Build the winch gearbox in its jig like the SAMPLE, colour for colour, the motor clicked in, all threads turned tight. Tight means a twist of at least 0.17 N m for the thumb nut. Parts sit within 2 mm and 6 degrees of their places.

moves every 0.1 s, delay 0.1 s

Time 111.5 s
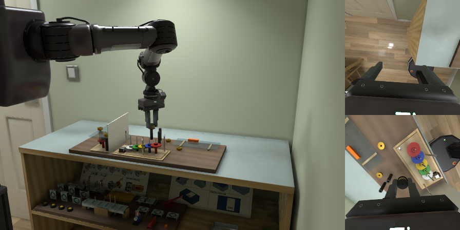C515 R478600556500600500424500435028e492504488 L300559613500600500595500468110e266475549

R508501462
R507503470
R504505480
R502506488
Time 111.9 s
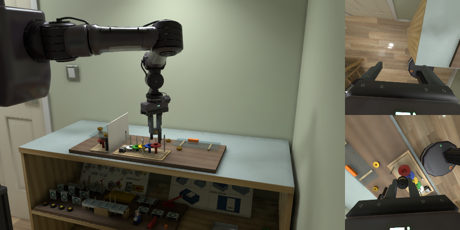C515 R482600539500600500424500435028e495505472 L300559613500600500595500468110e266475549

R501504494
hold
hold
R499499499
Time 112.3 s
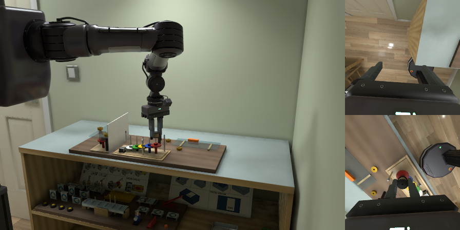C515 R483602536500600500424500435028e496506469 L301559613500600500595500468110e266475549

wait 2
R500503499
R500507499
R500510499
R500512499
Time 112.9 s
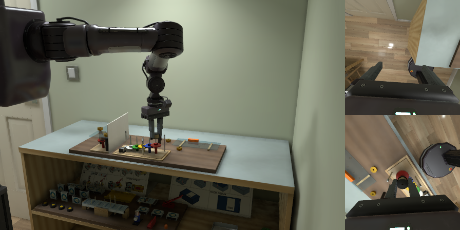C515 R483604536500600500424500435028e496506470 L300559613500600500595500468110e266475549

R500513499
R500512499e500500507
R500509499
R500504500500500499510
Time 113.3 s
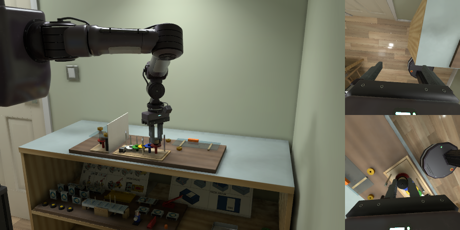C515 R483610536500600500424499435028e495507471 L300559613500600500595500468110e266475549

R500502499500500499509
hold
hold
hold
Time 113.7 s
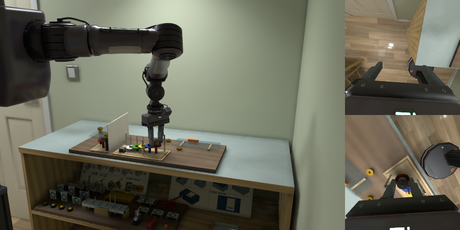C515 R483611536501600500424500434038e495507472 L300559613500600500595500468110e266475549

hold
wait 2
R499490499501500501500
R499481501
R500474508500501501500
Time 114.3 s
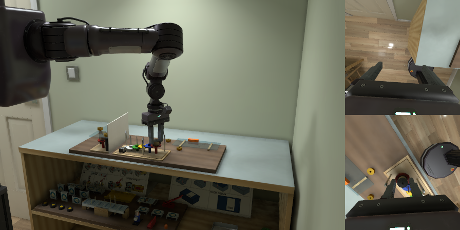C515 R483608537500600500424500435037e495507471 L301559613500600500595500468110e266475549

R501473519500503500489
R502482534500505500500
R502494545499507500500
R502500550499508500500e486497554
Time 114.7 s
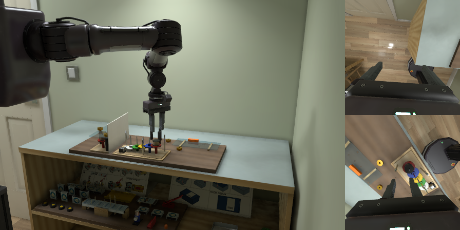C515 R484600551499600500420499440037e494504483 L300559613500600500595500468110e266475549

R502500549501507499500
R502503539501506499500
R501508527501505500500
R501511514
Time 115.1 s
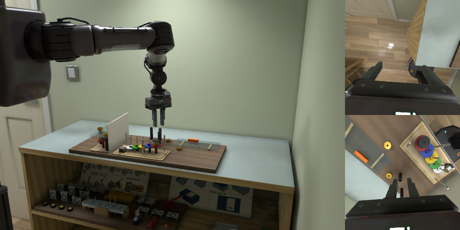C515 R484601568499600499415499448026e488504497 L300559614500600500595500468110e266475549

R501512503
R501508499
hold
hold
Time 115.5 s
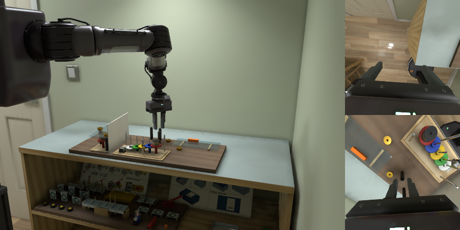C515 R484606570499600500414500449026e486507501 L300559613500600500595500468110e266475549

hold
R500507498
R501514498499500499500
R501516498
R500514498
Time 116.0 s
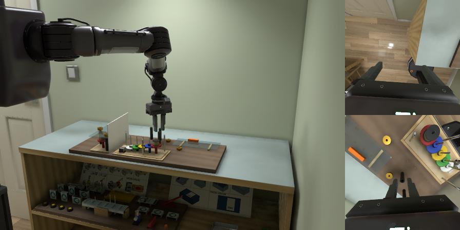C515 R485609570500600500414500449026e486509502 L300559613500600500595500468110e266475549

R500509498
hold
hold
R500499498501500500474
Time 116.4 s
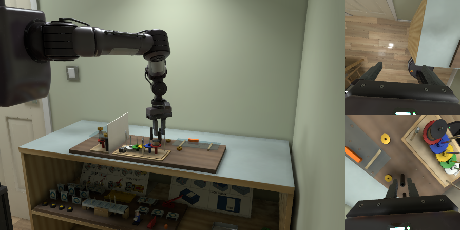C515 R485613570500600499414500449026e485511503 L300559613500600500595500468110e266475549

hold
R500499499500500500500
hold
hold
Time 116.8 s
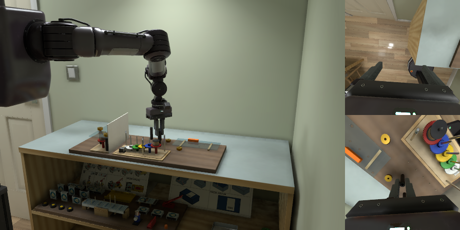C515 R485613570500600500414500449013e485511503 L300559613500600500595500468110e266475549

hold
hold
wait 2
R500490498
R500479498
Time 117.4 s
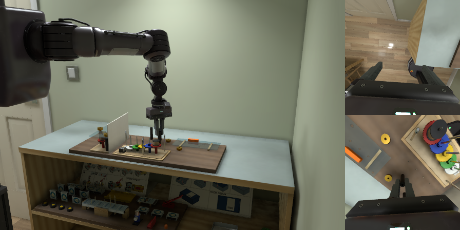C515 R485613570500600500414500449013e485511503 L300559613500600500595500468110e266475549

R500466496500500501500e503482496
R501457491 Le503502504
R504456480
R507462468e511480471
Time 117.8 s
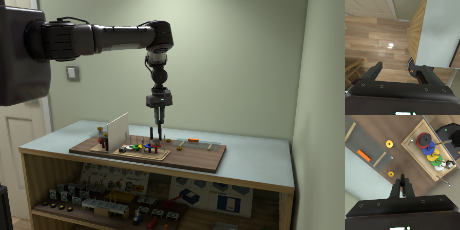C515 R485597567500600500414500449013e488504498 L300560613500600500595500468110e266475549

R510475460e511484466
R510491456e510495464
R509500460
R507502468
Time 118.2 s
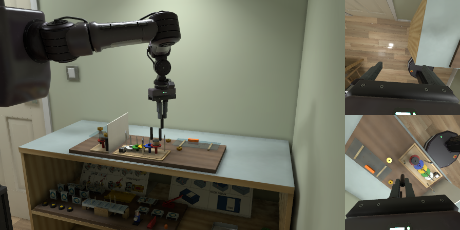C515 R489588550500600500414500449013e493498482 L300559613500600500595500468110e265476549

R504505479
R502506488
R501504494
hold
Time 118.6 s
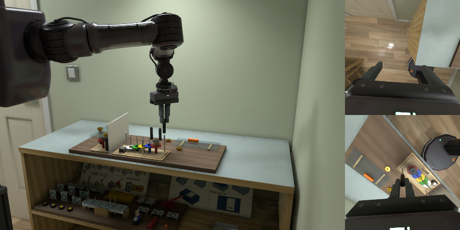C515 R491591542499600500414499449013e495500472 L301559613500600500595500468110e266476549

hold
hold
hold
R499499499
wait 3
R500503498
R501506498500500499500
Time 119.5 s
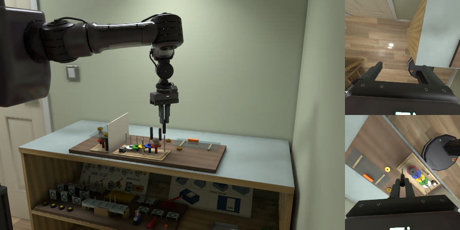C515 R491591542499600500414499449013e495500472 L300559613500600500595500468110e266476549

R501510498
R500513499
R499518499
R499523499
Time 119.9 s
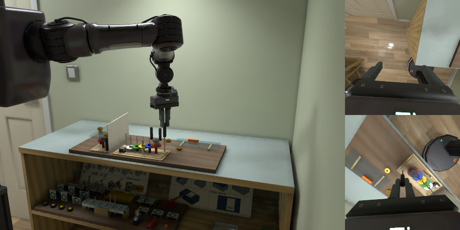C515 R492595542500600500414500449013e495501473 L300559613500600500595500468110e266476549

R500532498
R501526499
R500520499501500500500
R499514499
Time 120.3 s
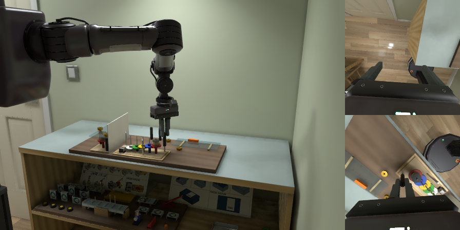C515 R492607542500600499414500449013e495505476 L301559614500600500595500468110e266476549

R499508499e499500507
R500504499500500500510
R500501499500500500508
hold
